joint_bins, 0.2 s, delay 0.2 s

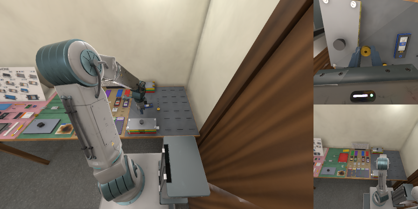R joints 67 21 -33 123 18 40 -124, 22 -404 119, 0 0 -100, 21 -98 0, 22. Torso joints 545. Base. Head -91 47. Camera -78 71 704, -1 -68 -74, -100 2 0

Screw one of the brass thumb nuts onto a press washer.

124 121 144 137 117 122 93 37 128 128 128 128 128 128
